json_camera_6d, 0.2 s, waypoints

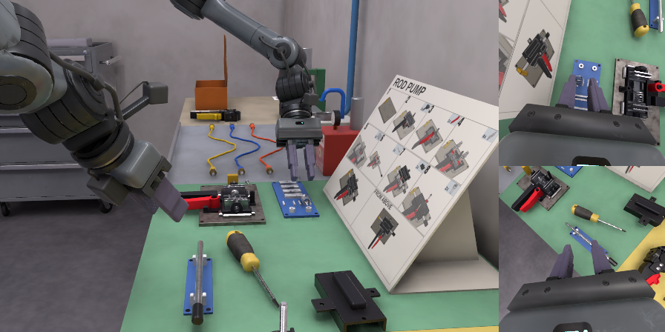R -114 53 634, 37 57 73, 82 18 -55, 36. L 113 17 997, 5 93 -38, -100 3 -8, 25. Base. Camera 388, 0 -95 -31
{"right": {"position": [-0.114, 0.053, 0.634], "rotation": [0.441, -0.805, 0.397, 0.816, 0.175, -0.551], "gripper": 0.036}, "left": {"position": [0.113, 0.017, 0.997], "rotation": [0.064, -0.378, -0.924, -0.997, 0.026, -0.079], "gripper": 0.025}, "base": [0.000, 0.000, 0.000]}

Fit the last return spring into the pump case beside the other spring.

{"right": {"position": [-0.114, 0.053, 0.634], "rotation": [0.441, -0.805, 0.397, 0.816, 0.176, -0.550], "gripper": 0.036}, "left": {"position": [0.115, 0.017, 0.999], "rotation": [0.064, -0.376, -0.925, -0.996, 0.028, -0.080], "gripper": 0.025}, "base": [0.000, 0.000, 0.000]}
